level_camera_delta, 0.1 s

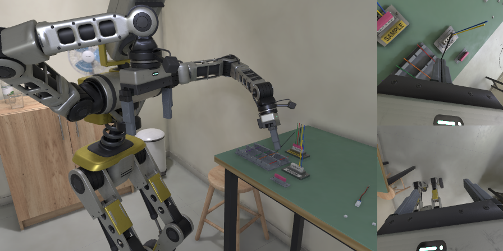R -91 220 627, 0 100 0, -57 0 -82, 110. L 307 458 988, 20 89 -41, -41 -31 -86, 1. Base. Camera 534, -1 35 94, 100 3 0

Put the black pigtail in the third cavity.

R500500500 L509498490496511485499 B500500500
